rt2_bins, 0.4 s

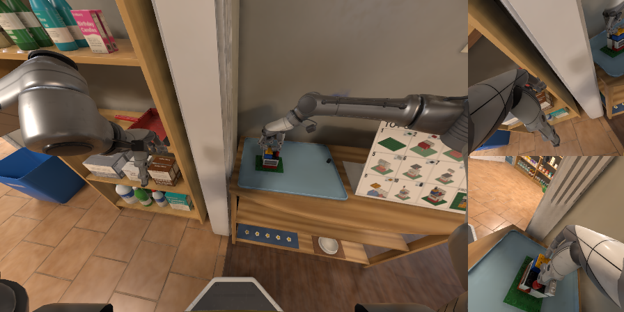R 621 -150 111, -5 2 -100, 17 99 1, 6, tips 17 35 122, 18 66 123, 7 48 71, -11 45 63. L 432 225 230, 0 0 -100, -100 0 0, 104, tips 9 10 133, 25 -112 135, 6 -113 135, -11 -113 131. Base. Camera 136 0 563, 70 0 -71, 0 -100 0

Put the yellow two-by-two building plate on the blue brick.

0 128 128 124 128 128 128 255 128 128 128 128 128 128 128 128 128 128 128 128 128 128 128 128 128 128 0 128 128 128 128 128 128 128 128 128 128 128 128 128 128 128
